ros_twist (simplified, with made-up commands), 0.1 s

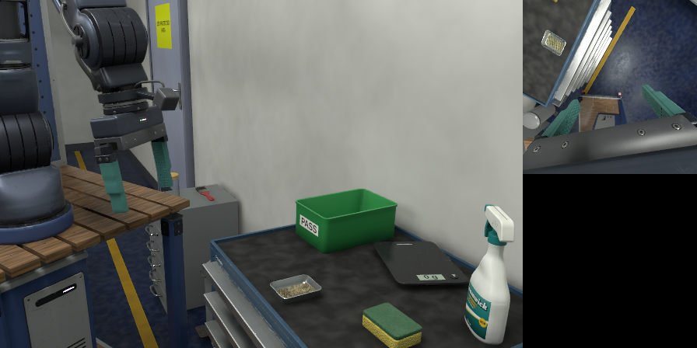R 637 -133 248, 15 4 -99, 28 -96 0, 110. Camera 1166 -554 473, -57 77 -29, 81 59 0

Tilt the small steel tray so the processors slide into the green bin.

twist: {linear: {x: 0.102, y: 0.178, z: -0.108}, angular: {x: 0.07, y: -0.26, z: 0.55}}
gripper: {position: 0.110}
